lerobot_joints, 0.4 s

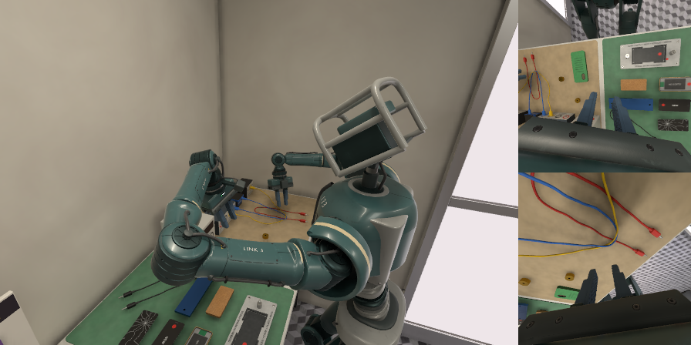R joints 73 59 -76 94 100 -97 -113, 422 -296 100, -29 19 -94, -53 -85 -1, 27. L joints 119 50 -99 109 -52 89 -123, 373 159 287, -18 -25 -95, 2 97 -26, 28. Torso joints 422. Base. Camera -66 693 775, 48 -76 -43, -84 -54 3
{"right_j1.pos": 73.2, "right_j2.pos": 59.1, "right_j3.pos": -76.1, "right_j4.pos": 93.6, "right_j5.pos": 100.3, "right_j6.pos": -97.5, "right_j7.pos": -113.3, "right_grip.pos": 24, "left_j1.pos": 118.7, "left_j2.pos": 50.3, "left_j3.pos": -99.2, "left_j4.pos": 109.0, "left_j5.pos": -52.1, "left_j6.pos": 89.1, "left_j7.pos": -123.4, "left_grip.pos": 26, "t1.pos": 422.3, "forward.pos": 0.0, "left.pos": 0.0, "turn_left.pos": 0.0}

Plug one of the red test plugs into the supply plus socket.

{"right_j1.pos": 73.1, "right_j2.pos": 63.0, "right_j3.pos": -79.4, "right_j4.pos": 102.2, "right_j5.pos": 94.3, "right_j6.pos": -102.1, "right_j7.pos": -140.7, "right_grip.pos": 24, "left_j1.pos": 118.7, "left_j2.pos": 50.3, "left_j3.pos": -99.2, "left_j4.pos": 109.0, "left_j5.pos": -52.2, "left_j6.pos": 89.0, "left_j7.pos": -123.4, "left_grip.pos": 26, "t1.pos": 423.0, "forward.pos": 0.1, "left.pos": 0.0, "turn_left.pos": 0.0}
